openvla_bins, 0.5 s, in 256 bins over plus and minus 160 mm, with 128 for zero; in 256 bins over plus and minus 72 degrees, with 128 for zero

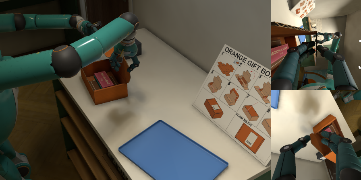R -48 -90 1342, -10 61 78, -97 -25 7, 29, tips 0 -24 145, 12 23 146, -12 22 146. L -168 -246 1558, 59 45 -67, -16 -75 -65, 3, tips 0 11 146, 12 -10 147, -12 -9 146. Base. Camera 947, -1 -80 -60

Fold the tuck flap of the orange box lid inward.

134 123 133 132 119 116 60 128 128 128 128 128 128 128 128 128 124 90 147 102 94 176 65 128 139 127 128 119 127 128 119 128 128 128 128
